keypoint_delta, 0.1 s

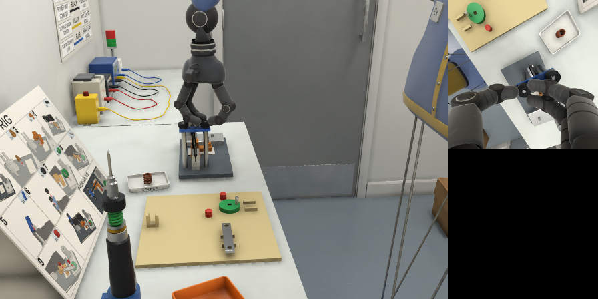R -51 386 1123, 1 100 -1, -90 1 44, 14, tips 0 -20 158, 15 17 159, -15 17 160. Camera 520, 0 38 93, 100 1 0

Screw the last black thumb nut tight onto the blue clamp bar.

R499499500483501500516501499t500504499i500497499m500497499
